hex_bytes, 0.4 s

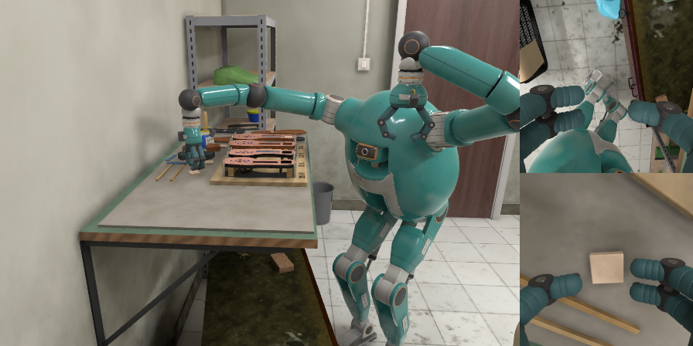R -232 436 1325, 0 100 0, 47 0 -88, 39, tips 0 -29 130, 12 27 131, -12 27 131. L 371 267 1027, 0 100 0, -98 0 21, 35, tips 0 27 130, 12 -26 131, -12 -26 131. Base. Camera 466, 0 33 95, 100 1 0

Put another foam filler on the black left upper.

7FB7FF8267FE80F800B15800800800800800800800800800800800800800800800B8E800800800800800800800800800800800800
